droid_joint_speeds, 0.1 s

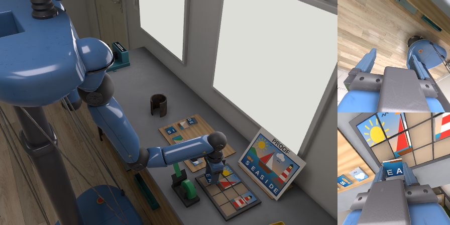R joints 28 11 97 0 -108 -9, 455 -410 53, 1 1 -100, -32 -95 -1, 49. L joints 75 0 100 0 -100 -60, 173 561 -4, 0 1 -100, 26 -97 -1, 94. Torso joints 697. Base. Camera -151 -965 1092, 43 63 -64, 83 -56 1

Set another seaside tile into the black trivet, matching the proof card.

[0.25, 0.02, -0.13, 0.00, 0.12, -0.80, 0.50, 0.00, 0.00, 0.00, 0.00, 0.00, 0.00, 0.00, 0.000, 0.000, 0.000, 0.00]
